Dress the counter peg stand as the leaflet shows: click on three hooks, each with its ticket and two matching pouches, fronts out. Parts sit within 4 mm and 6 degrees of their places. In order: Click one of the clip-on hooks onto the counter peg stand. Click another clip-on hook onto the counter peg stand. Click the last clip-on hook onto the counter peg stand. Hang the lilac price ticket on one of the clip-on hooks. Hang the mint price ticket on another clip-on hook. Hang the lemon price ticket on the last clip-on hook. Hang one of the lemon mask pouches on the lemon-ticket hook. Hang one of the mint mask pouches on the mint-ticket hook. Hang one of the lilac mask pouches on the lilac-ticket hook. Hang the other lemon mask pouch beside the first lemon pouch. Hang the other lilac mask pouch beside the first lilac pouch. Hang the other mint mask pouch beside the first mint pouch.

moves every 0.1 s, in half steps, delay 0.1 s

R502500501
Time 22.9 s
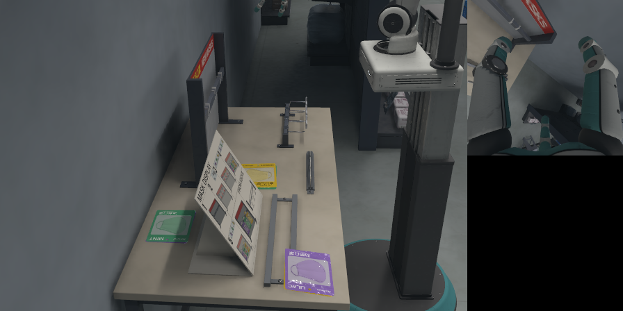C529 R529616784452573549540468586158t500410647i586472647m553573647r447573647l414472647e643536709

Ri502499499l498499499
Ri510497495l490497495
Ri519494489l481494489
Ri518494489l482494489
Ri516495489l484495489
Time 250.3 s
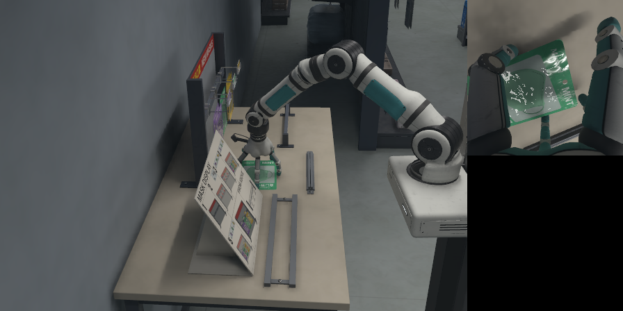C529 R515757695501598521598495519138t500422647i605466636m545562648r455563647l387463629e579632634

Rt500502500i497501502m499499500r501498500
Rt500503500m499499500
Ri499500501r501497500
Rt500503500m499499500
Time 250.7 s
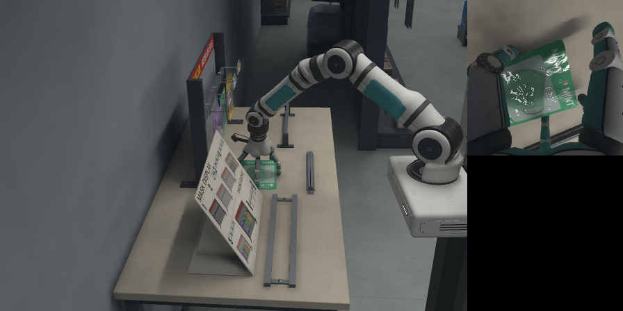C529 R515757695500598521598495519136t500423647i602467638m544561647r455562647l387464629e579632634

Rm499499500r502497500
Rt500503500m499498500
Ri500500499r502497500
Rt500503500i501500499
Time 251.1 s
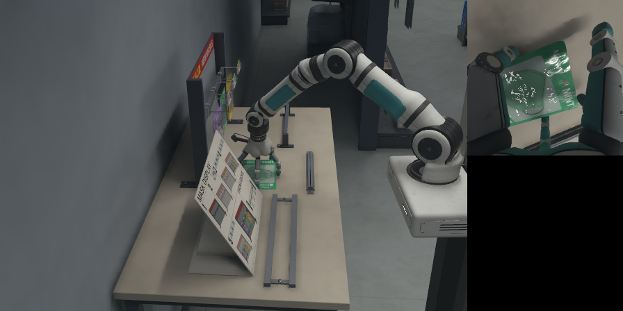C529 R515757695500598521598495519133t500424647i601467638m543559647r456561647l388464629e579632634

R503492500i500500499
R503476500503502500500i501500499
R510468497500508500500t500501500i502499499r500499500
R523474495496516502500i504499498m500500499l502501502
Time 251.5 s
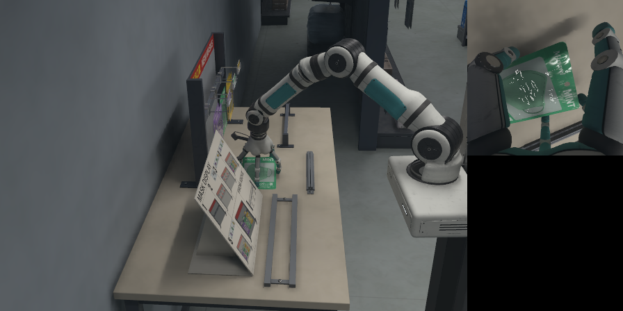C529 R516753695501598521598495517132t500425647i603467637m543559647r457560647l392465633e580629633

R549486493493522503500i504499497m500501499l502500502
R574494489490524503500l500500501
R588498487490524503500t500500501i503499498l499500500
R592498485490522503500i503499498l499500499
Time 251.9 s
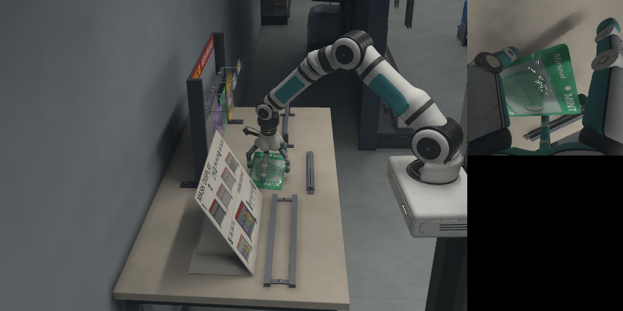C529 R530752692502599515600498500133t500425647i607465634m543560647r456561647l391465633e587622634

R592500485490520503500i502499498l498499498
R592500485492518501500t500502499i501499499m500499500
R590500484492518501500i502499498
R590498484492520501500
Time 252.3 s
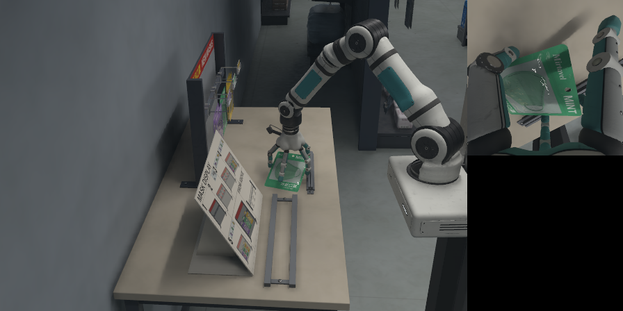C529 R550752689501600508599500486132t500425647i608465633m543559646r456561647l392465634e597615634

R586500483490522503500t500501500l497499497
R579500486490522503500
R563502488492522501500
R541506490492520501500
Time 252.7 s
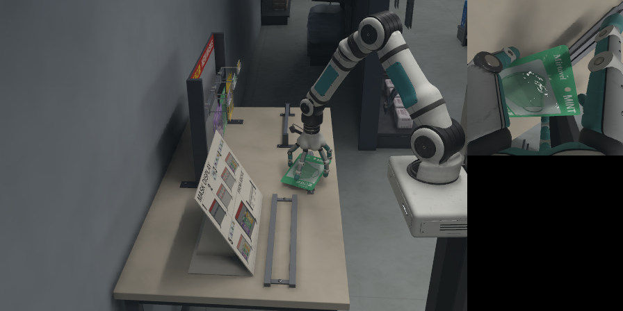C529 R567753686500600501595501467132t500425646i610464632m543559646r456560647l392465634e605611634

R522514494494514501500
R510520497497506500500
R503518500
hold
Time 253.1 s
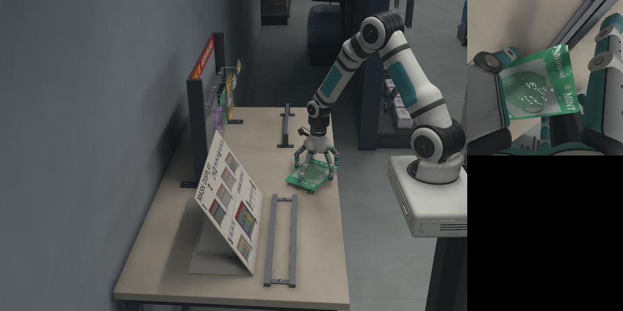C529 R569757685499600499593500463132t500425646i610464632m543559646r456560647l392465634e605612636

hold
R501498498
hold
Rr501499500
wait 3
Ri501500499l498499498
Rt500501500i501500500r499500500l499500500
Rt500499500m500501500
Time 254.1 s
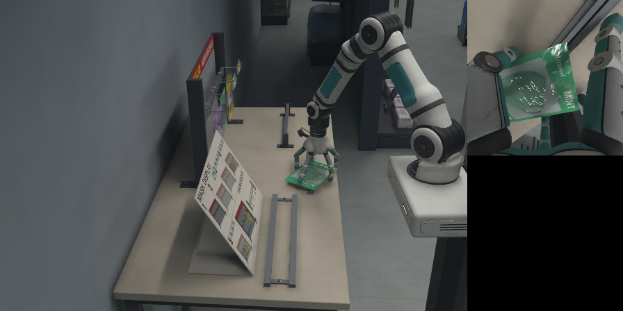C529 R569757685499600499593500463132t500425646i609464633m543559646r456561646l392465634e605612637

Rm501501500r499501500
Rt500498500i500500501m501502500l501500501
Rt500498500i500499500m502502500r499502500l500499500
Rt500495500i499500501m503504500r497504500
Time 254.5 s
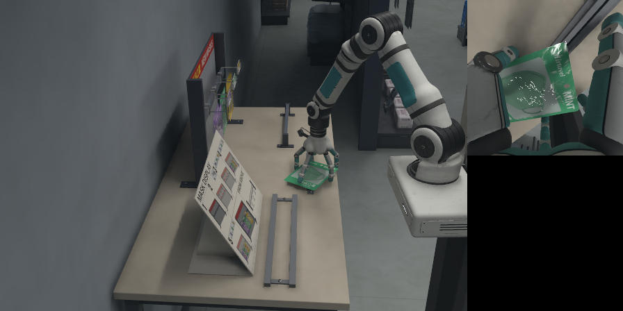C529 R569757685499600499593500463137t500423646i609464632m544561647r455562646l392464634e605612637

Rt500493500i501500499m505507500r495506500l498499498
Rt500491500i503499497m506509500r494508500l496500497
Rt500491500m506509500r495507500l496499496
Ri504499496
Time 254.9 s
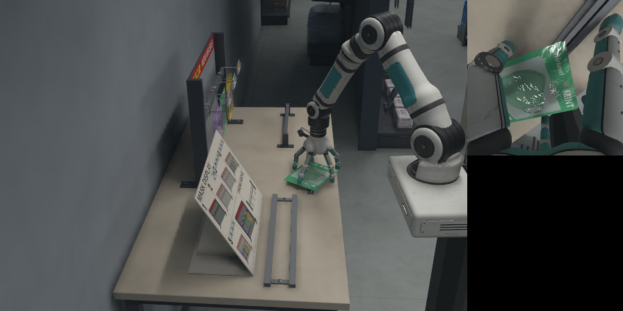C529 R569757685499600499593500463158t500411646i609464633m552572646r448572646l389464631e605612637

Rl498499498
hold
Rl499500499
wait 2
R500488500
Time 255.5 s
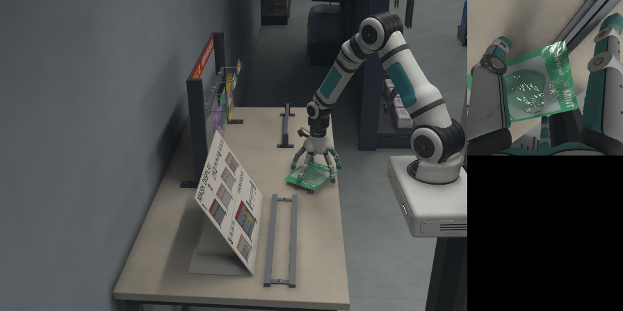C529 R569757685499600499593500463158t500410646i610464632m553573647r447572646l388463629e605612637

R501472498
R495464487500508500500
R483466466501522498500
R472468450501532498500
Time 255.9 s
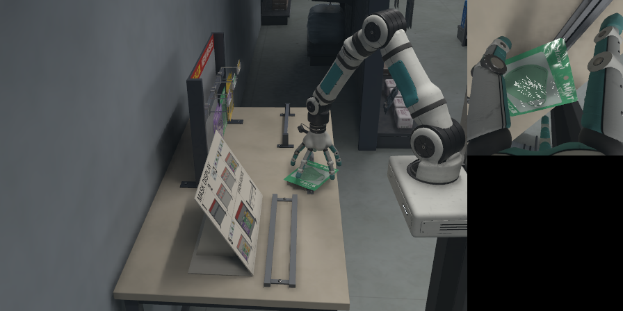C529 R566750681500600500589500454158t500410646i610464632m553573647r447572646l387463629e606609632

R469470443501536498500
R477476456501528498500
R491488479500514500500
R501496496
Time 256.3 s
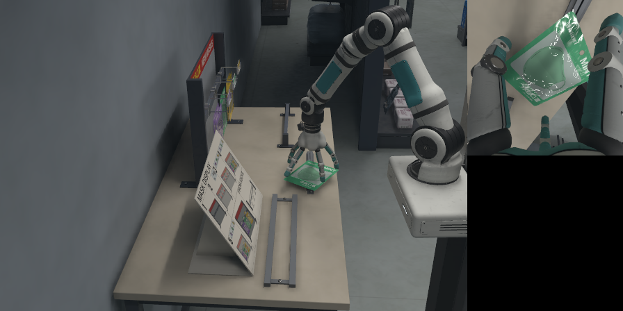C529 R562746674501600501580500440158t500410646i610464632m553573647r447572646l387463629e606605625

hold
hold
hold
R500522497500502500500
R500542497500504500500
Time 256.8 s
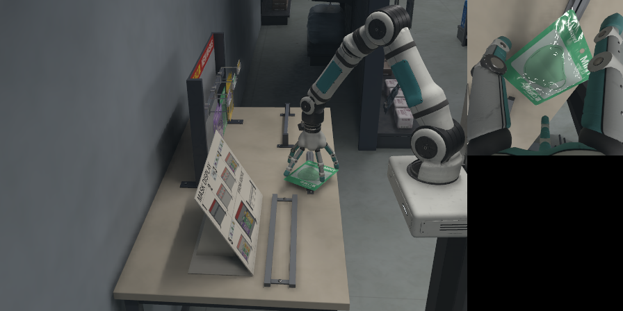C529 R562748674500600500579500439158t500410646i610464632m553573647r447572646l387463629e605606626

R501544498
R500534500
R501522498
R501512498
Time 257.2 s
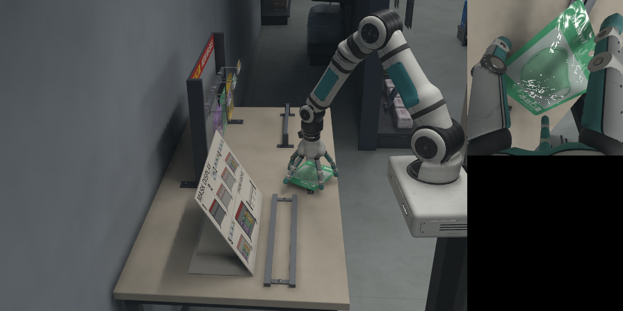C529 R562756673501600500579500438158t500410646i610464632m553573647r447572646l387463629e602610630

hold
hold
R503498500
hold
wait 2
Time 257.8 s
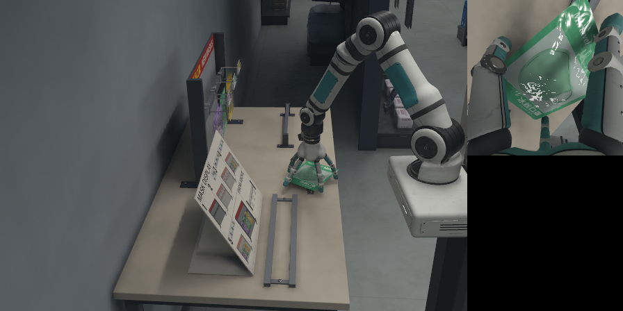C529 R562756673500600500579500438158t500411646i610464632m552572647r448572647l387463629e601610630

Rt500504500m498497500r502497500
Rt500508500m496494500r504494500
Rt500510500m495492500r506492500
Rt500504500m498497500r503496500
Rt500499500
Rt500499501i502499498l502501502
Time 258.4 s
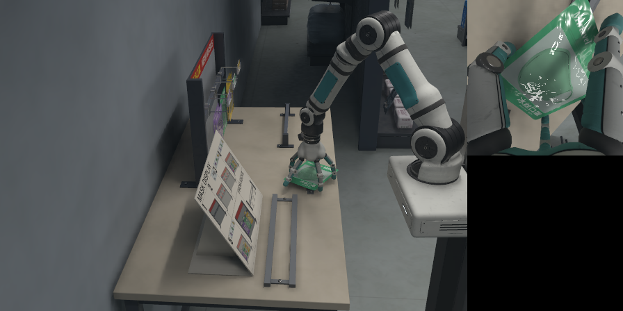C529 R562756673500600500579500438148t500417646i610464632m548567647r452566646l387463629e601610630

Rl503501503
Rt500502500i501500499m499498500r501498500l504501503
Rt500502500l503501503
Ri501500499m499498500l502501502
Rt500502501r501498501
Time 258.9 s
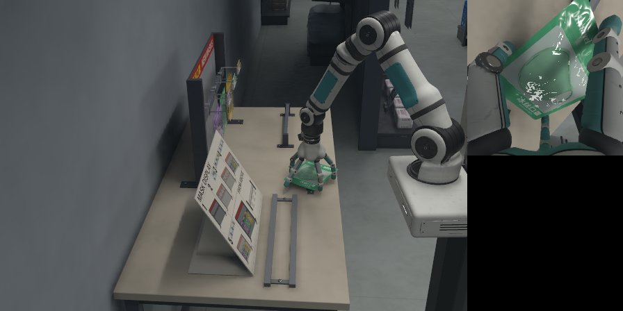C529 R562756673500600500579500438147t500417647i607465634m548565647r453565646l391465633e601610630

R501494498t500503501i502499498m499498501l502501502
R501486498t500504501i501499499r502497501l503501502
R501470498m498498500
R503450500i501500499
R503436500
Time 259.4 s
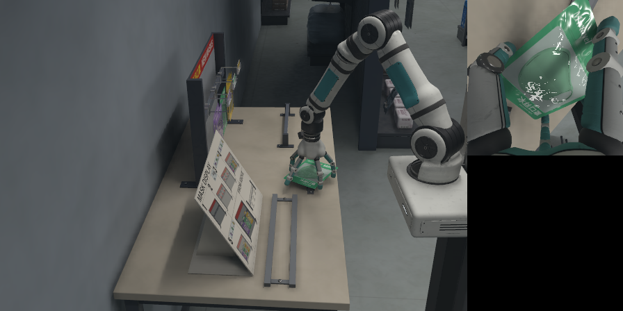C529 R562750673500600500579500438145t500418647i607465634m547565647r453565647l395466635e604607627

R501426498l501500501
R501440498
R501470498
hold
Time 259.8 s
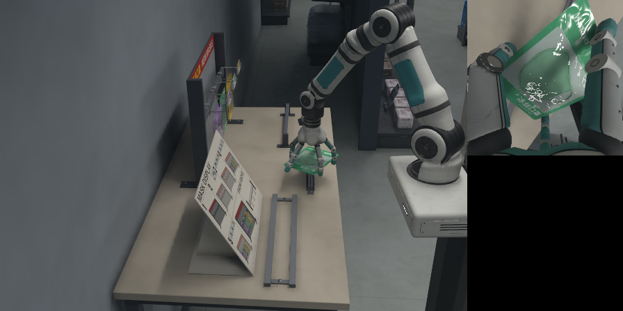C529 R562739673500600500579500438144t500419647i605466636m546564647r454564647l395466636e609602622

Rt500503500m500498500r501497500
hold
R503498500
hold
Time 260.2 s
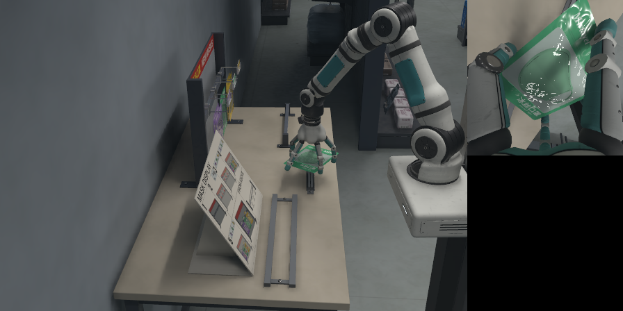C529 R562739673500600500579500438142t500419647i605466636m546564646r454563647l396466636e609602622

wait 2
R500478503499496504500
R497458508499488512500t500504501m498497501r502497501
R494448518498482516500
R491448530498478520500
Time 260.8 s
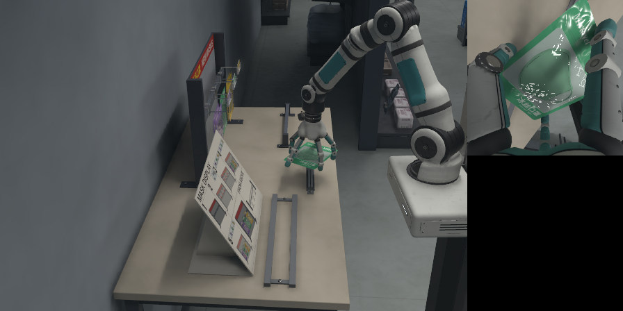C529 R561732675493600499583505445140t500420647i605466636m546563647r455562647l396466636e613600619

R482454542496474522500
R478464548498474523500
R477474550500472524500
R478480548500472524500
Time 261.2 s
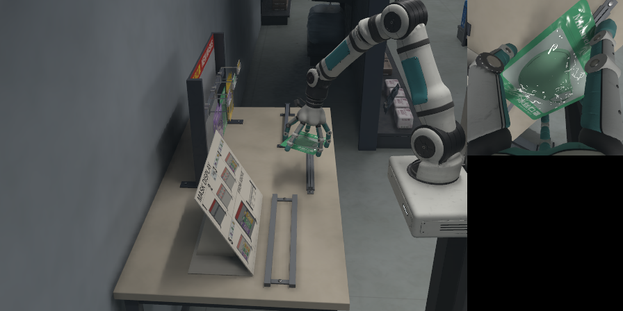C529 R556725684479598495590517459139t500420647i605466636m545562647r455562647l396466636e616600622

R480484545501472526500
R479488544503474527500
R479490539504474525500
R480492538507474525500
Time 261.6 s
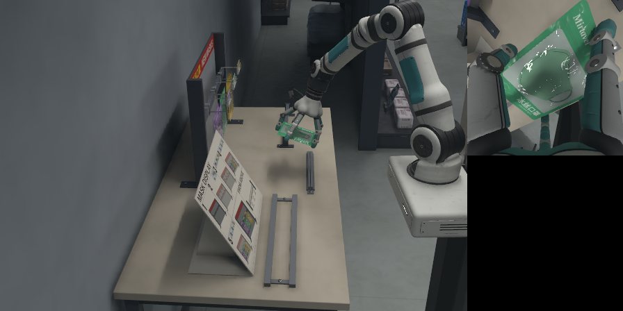C529 R551721693463592490591535478139t500421647i605466636m545562647r455562647l396466636e616604630

R482494536509474526500
R482496536510476527500
R480496535513476527500
R481496533515478528500
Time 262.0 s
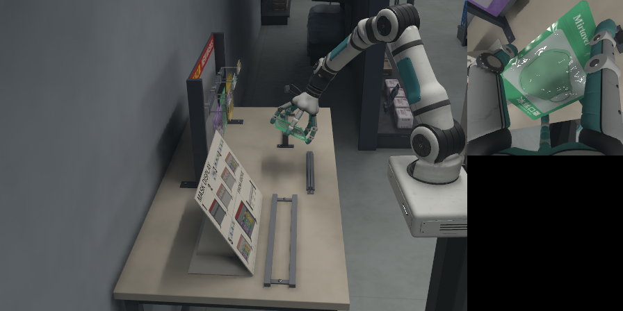C529 R545720703446584487584554501138t500421647i605466636m545562647r455561647l396466636e616608637

R482496532515478528500
R481498530516478526500
R481500530519480526500
R482500529520482527500
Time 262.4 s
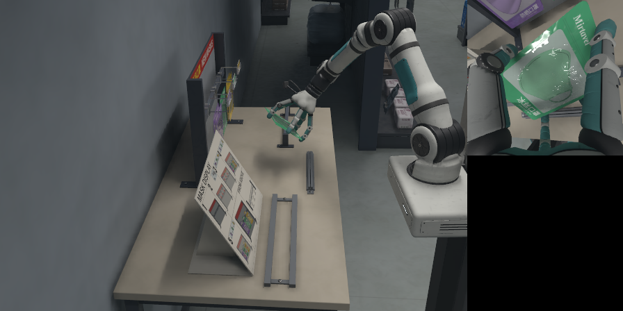C529 R541720709435575486572567519138t500421647i605466636m545562647r455561647l396466636e615613643

R482498529521484525500
R482498529521484525500
R480500528524486525500
R480500528526486526500
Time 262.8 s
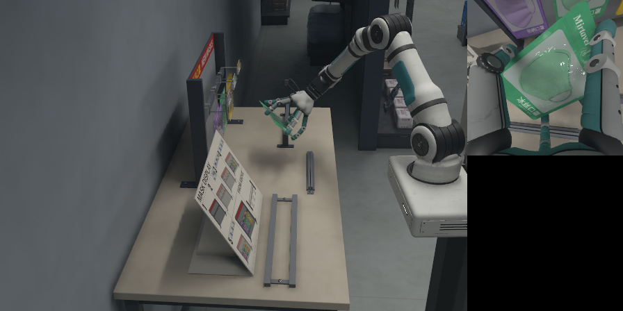C529 R536720716423563488555574538138t500421647i605466636m545562647r455561647l396466636e615618649

R480500525527488524500
R480502525528490523500
R480500525528490523500
R479500526528490523500
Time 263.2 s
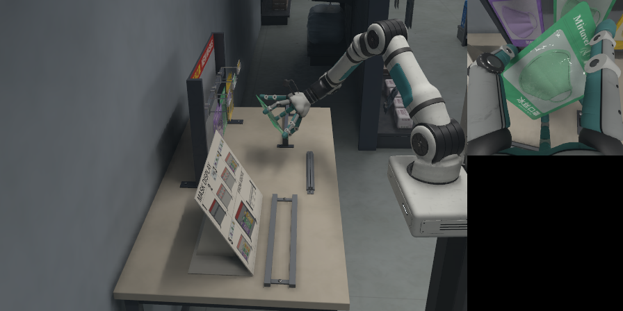C529 R531720722414551492538572558138t500421647i605466636m545562647r455561647l396466636e614624654

R477502525529492521500
R476502522529494521500
R476500522530494519500
R475500524533496519500
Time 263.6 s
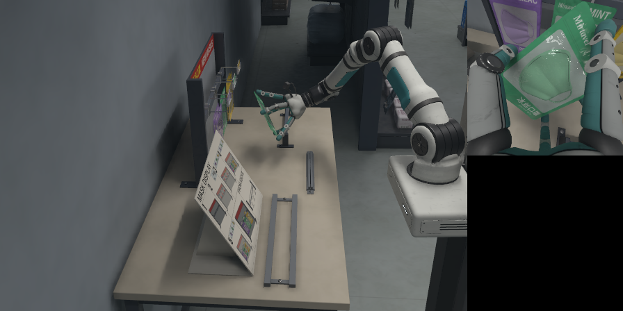C529 R525720729407537497522561576138t500421647i605466636m545562647r455561647l396466636e612631659

R475502524533498519500
R474504523532498518500
R472502522532498518500
R470500521534498517500
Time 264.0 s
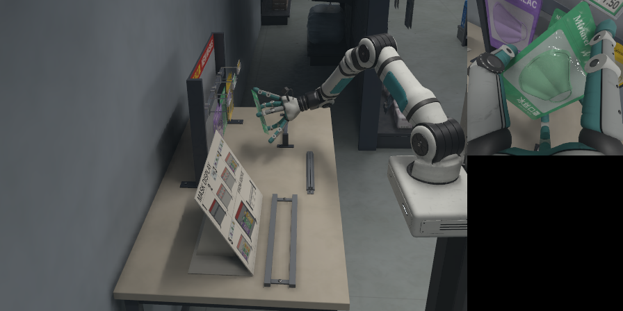C529 R519721734403526502514545588138t500421647i605466636m545562647r455561647l396466636e609639662

R470500521534500517500
R469502519533502516500
R466502517534502514500
R464502516532502513500
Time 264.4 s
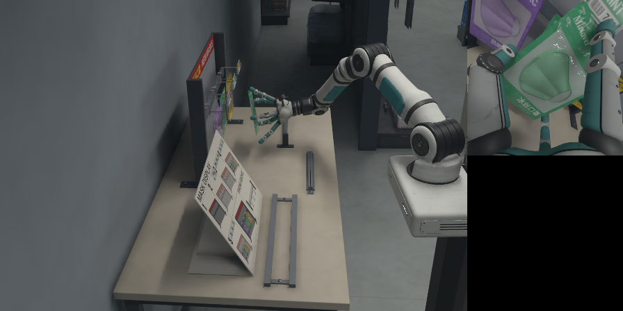C529 R512721739401513506509523597138t500421647i605466636m545562647r455561647l396466636e605647665

R466500513528502513500
R470500508525502510500
R475498504519502508500
R480498500513502507500
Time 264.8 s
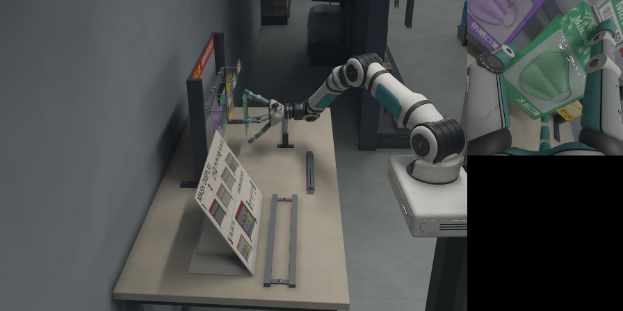C529 R504722742400502509509502600138t500421647i605466636m545562647r455561647l396466636e601655666

R488496499
R498496499502500501500
hold
hold
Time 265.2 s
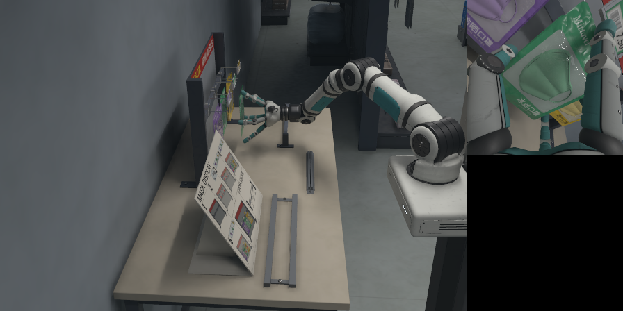C529 R502722742400501509509499600138t500421647i605466636m545562647r455561647l396466636e600656666

hold
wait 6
R488494499503500502500
R474494499505502503500
R468496499
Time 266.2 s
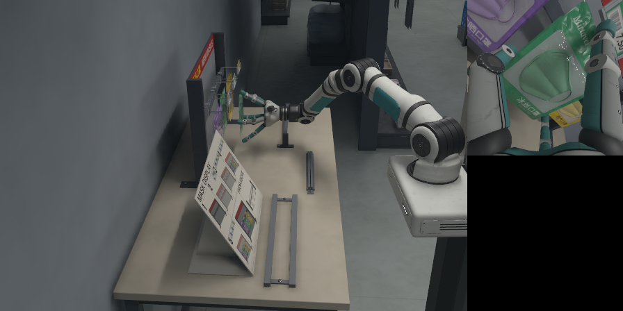C529 R498721742400499510510498599138t500421647i605466636m545562647r455561647l396466636e599658666

R470498501
R474496501
R480500500
R483502500
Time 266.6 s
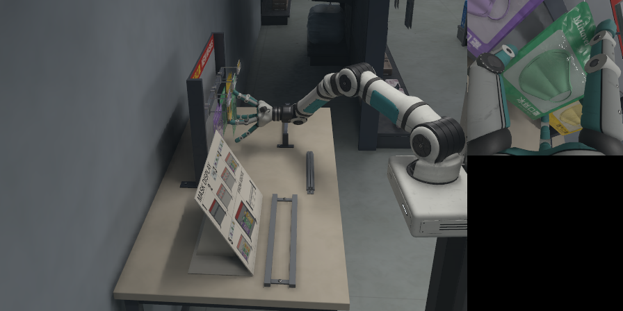C529 R493721743400499510510498599138t500421647i605466636m545562647r455561647l396466636e596661665

R480500500
R476498500
R476500500
R479498502
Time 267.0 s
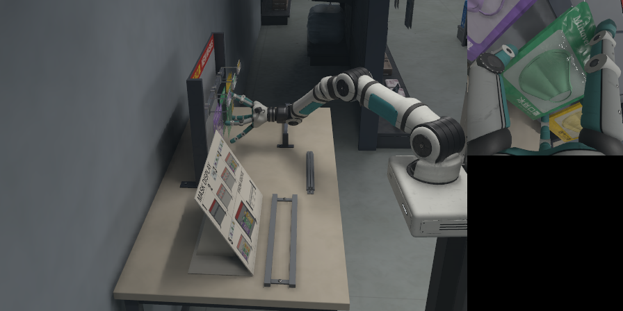C529 R488722743400499510510498599138t500421647i605466636m545562647r455561647l396466636e594665665

R484498501
hold
R500496497
hold
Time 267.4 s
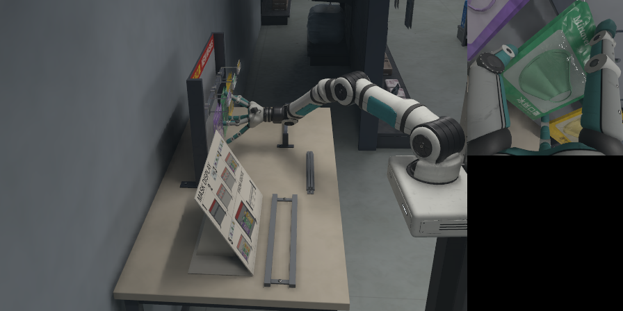C529 R486722744401499510510498599138t500421647i605466636m545562647r455561647l396466636e593667664

hold
Ri502499498m500498500r501500500
R501498498t500501500i501500499m500499500
Rt500499500i501500500m500501500r499500500
R502498497m500501500r499500500
R502498497t500499500m501501500r499501500
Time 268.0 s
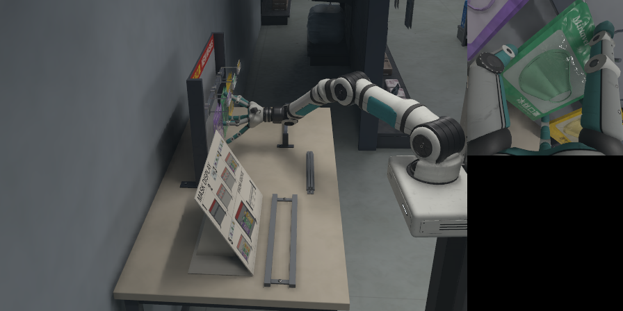C529 R485722744401499510510498599139t500420647i604466637m545563647r455561647l396466636e593668664

Rt500499500i501500500m501501500r499502500
Rt500497500i499500501m502503500r498503500
Rt500492500i502499498m505506500r495507500l497499498
Rt500491500i505498496m506508500r493509500l495498496
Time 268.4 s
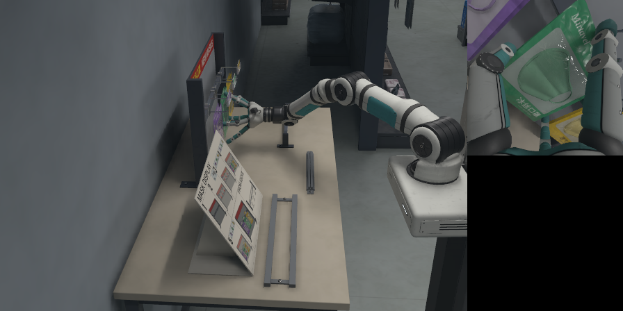C529 R485722744401499510510498599153t500414647i605466636m549568647r451567647l393465635e593668664

Ri504498496m505506500l494498495
Rl496499496
Ri504499497r499501500l496499496
Rt500501500i504499497
Ri505499496l498499498
